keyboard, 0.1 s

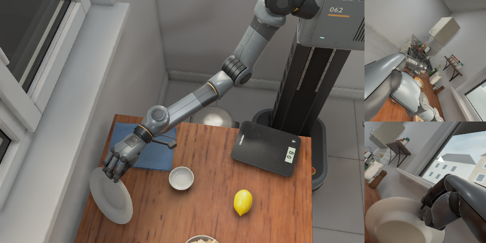R -256 1002 419, -49 64 -59, -42 -77 -49, 0, tips 17 40 121, 24 54 124, 6 55 124, -13 57 121. L 396 728 362, -99 13 -11, -11 2 99, 96, tips 17 13 122, 29 -106 124, 6 -107 125, -18 -107 121. Camera 1167, -5 85 52, 100 6 0

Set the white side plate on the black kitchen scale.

R> d1 r13 w1 k1 j1 thumb 0 2 0 index 0 -2 -1 middle 0 -1 0
